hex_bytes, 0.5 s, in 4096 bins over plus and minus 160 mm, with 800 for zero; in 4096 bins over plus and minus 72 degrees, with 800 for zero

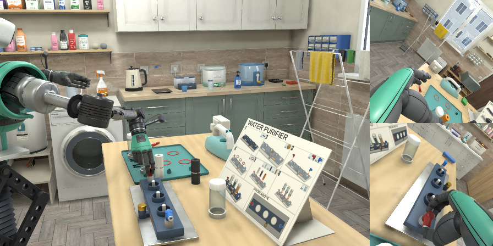R -147 486 1223, 9 100 -4, 24 -6 -97, 29, tips 16 25 124, 25 70 125, 6 68 125, -10 43 56, -22 41 51. L -529 205 1693, 79 27 -55, -55 -8 -83, 96, tips 15 12 123, 21 -106 124, 4 -106 125, -13 -107 122, -28 -104 102. Base. Camera 570, 0 24 97, 100 2 0

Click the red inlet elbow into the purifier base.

8017FB80E80080080095D7F873B81380588C8067FE89180F8017F881A7FE80080D800800800800800800000800800800800800800800800800800800800800800800800800800
